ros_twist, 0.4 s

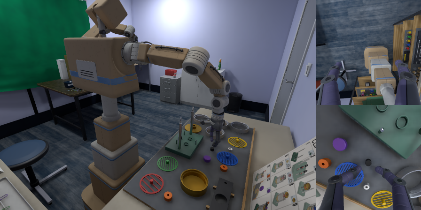R 161 -663 70, 0 0 -100, 80 60 0, 32, tips 0 -25 146, 0 24 147. L 410 149 353, 0 0 -100, 0 -100 0, 126, tips 0 75 146, 0 -74 147. Base. Camera -599 -846 590, 74 55 -38, 59 -81 0

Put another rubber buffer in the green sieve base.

right_twist: {linear: {x: -0.001, y: 0.001, z: -0.009}, angular: {x: 0.00, y: 0.00, z: 0.00}}
right_gripper: {position: 0.032}
right_thumb: {thumb_x: 0.000, thumb_y: 0.000, thumb_z: 0.000}
right_index: {index_x: 0.000, index_y: 0.000, index_z: 0.000}
left_twist: {linear: {x: 0.000, y: 0.000, z: 0.000}, angular: {x: 0.00, y: 0.00, z: 0.00}}
left_gripper: {position: 0.126}
left_thumb: {thumb_x: 0.000, thumb_y: 0.000, thumb_z: 0.000}
left_index: {index_x: 0.000, index_y: 0.000, index_z: 0.000}
cmd_vel: {linear: {x: 0.000, y: 0.000}, angular: {z: 0.000}}
